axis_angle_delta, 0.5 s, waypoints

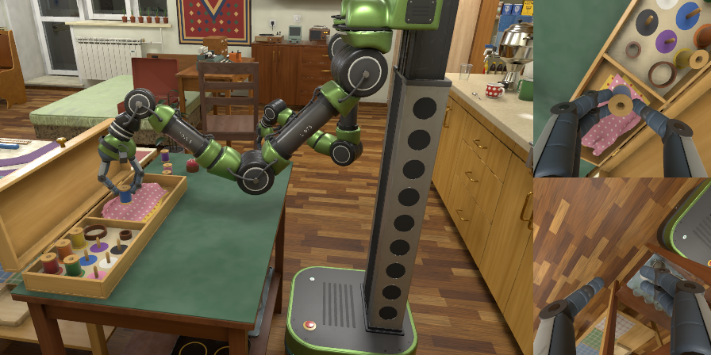R 399 -405 709, 1 0 -100, -67 74 -1, 50, tips 0 -34 146, 12 32 147, -12 33 147. L 673 364 893, 0 -1 -100, 85 53 -1, 23, tips 0 20 145, 12 -21 147, -12 -19 146. Base. Camera 172 1264 1371, 12 -90 -42, -99 -14 1

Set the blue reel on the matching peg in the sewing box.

right position: 0.0 -0.1 0.0; gripper: 5.0; thumb: 0.0 0.0 0.0; index: 0.0 0.0 0.0; middle: 0.0 0.0 0.0
left position: 0.8 12.0 -0.5; rotation: 0.05 -0.02 1.00 11.1; gripper: 0.8; thumb: 0.0 -0.8 -0.3; index: 0.0 0.7 -0.2; middle: 0.0 0.6 -0.2
base: 0.0 0.0 0.0
